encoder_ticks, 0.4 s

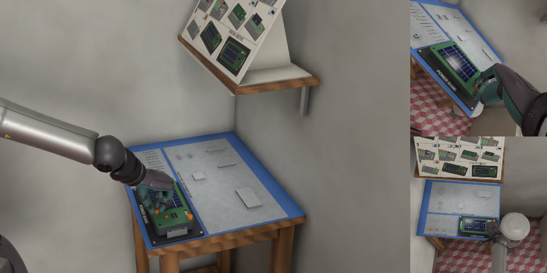R joints -50 0 -72 119 31 27 -45, 464 -98 73, 4 0 -100, 100 0 4, 6, tips 15 34 124, 24 55 126, 7 56 126, -10 42 57, -22 41 52. Torso joints 485. Base. Camera -9 -928 771, 53 71 -47, 80 -60 0
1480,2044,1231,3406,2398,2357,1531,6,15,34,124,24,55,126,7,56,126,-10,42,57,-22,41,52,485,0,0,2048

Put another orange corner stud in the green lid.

1535,2127,1184,3411,2639,2427,1262,0,16,42,122,23,51,124,6,53,123,-11,42,57,-21,41,53,486,0,0,2048
